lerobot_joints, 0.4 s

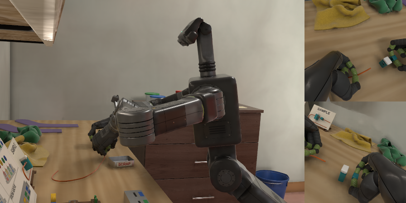R joints 70 46 -73 120 -139 44 -122, 493 -26 16, 9 44 -89, 85 43 30, 4, tips 18 33 106, 18 59 108, 7 45 64, -10 42 58, -22 41 52. L joints 89 55 -87 134 53 -67 120, 429 89 25, -6 -61 -79, -90 -31 31, 0, tips 17 -39 107, 19 -52 108, 7 -45 64, -10 -42 57, -22 -41 52. Torso joints 177. Camera 136 1399 390, 9 -99 -12, -99 -10 5
{"right_j1.pos": 70.2, "right_j2.pos": 46.0, "right_j3.pos": -73.1, "right_j4.pos": 120.0, "right_j5.pos": -139.5, "right_j6.pos": 43.8, "right_j7.pos": -121.6, "right_grip.pos": 4, "right_thumb_x.pos": 17.8, "right_thumb_y.pos": 32.8, "right_thumb_z.pos": 106.5, "right_index_x.pos": 18.3, "right_index_y.pos": 58.6, "right_index_z.pos": 108.5, "right_middle_x.pos": 6.8, "right_middle_y.pos": 44.6, "right_middle_z.pos": 64.1, "right_ring_x.pos": -10.1, "right_ring_y.pos": 41.7, "right_ring_z.pos": 57.6, "right_little_x.pos": -21.9, "right_little_y.pos": 41.2, "right_little_z.pos": 52.3, "left_j1.pos": 88.7, "left_j2.pos": 54.5, "left_j3.pos": -87.1, "left_j4.pos": 133.7, "left_j5.pos": 53.3, "left_j6.pos": -67.4, "left_j7.pos": 120.0, "left_grip.pos": 0, "left_thumb_x.pos": 17.3, "left_thumb_y.pos": -39.4, "left_thumb_z.pos": 107.1, "left_index_x.pos": 19.1, "left_index_y.pos": -51.9, "left_index_z.pos": 108.1, "left_middle_x.pos": 6.6, "left_middle_y.pos": -44.8, "left_middle_z.pos": 64.3, "left_ring_x.pos": -10.1, "left_ring_y.pos": -42.3, "left_ring_z.pos": 57.4, "left_little_x.pos": -21.6, "left_little_y.pos": -40.9, "left_little_z.pos": 52.2, "t1.pos": 176.6}

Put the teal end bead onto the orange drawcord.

{"right_j1.pos": 69.2, "right_j2.pos": 44.7, "right_j3.pos": -73.0, "right_j4.pos": 120.7, "right_j5.pos": -141.9, "right_j6.pos": 45.1, "right_j7.pos": -120.0, "right_grip.pos": 0, "right_thumb_x.pos": 17.6, "right_thumb_y.pos": 34.4, "right_thumb_z.pos": 104.7, "right_index_x.pos": 19.3, "right_index_y.pos": 53.7, "right_index_z.pos": 106.5, "right_middle_x.pos": 6.8, "right_middle_y.pos": 44.5, "right_middle_z.pos": 64.6, "right_ring_x.pos": -10.2, "right_ring_y.pos": 41.9, "right_ring_z.pos": 57.5, "right_little_x.pos": -21.5, "right_little_y.pos": 40.8, "right_little_z.pos": 52.7, "left_j1.pos": 87.3, "left_j2.pos": 47.5, "left_j3.pos": -87.2, "left_j4.pos": 129.4, "left_j5.pos": 50.5, "left_j6.pos": -69.0, "left_j7.pos": 122.3, "left_grip.pos": 0, "left_thumb_x.pos": 18.2, "left_thumb_y.pos": -44.5, "left_thumb_z.pos": 104.4, "left_index_x.pos": 20.0, "left_index_y.pos": -48.0, "left_index_z.pos": 105.4, "left_middle_x.pos": 6.6, "left_middle_y.pos": -44.8, "left_middle_z.pos": 64.2, "left_ring_x.pos": -10.6, "left_ring_y.pos": -41.7, "left_ring_z.pos": 57.8, "left_little_x.pos": -21.1, "left_little_y.pos": -40.5, "left_little_z.pos": 52.5, "t1.pos": 176.7}
